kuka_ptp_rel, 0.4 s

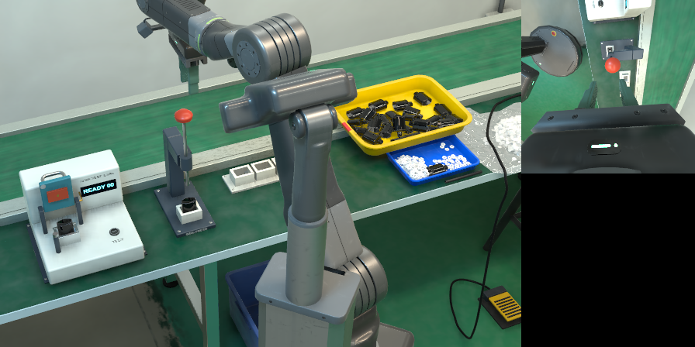R joints -59 36 55 0 89 -76, 409 462 405, 0 0 -100, 71 71 0, 40. Torso joints 478. Camera -978 -248 1430, 72 28 -63, 37 -93 1

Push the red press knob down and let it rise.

END
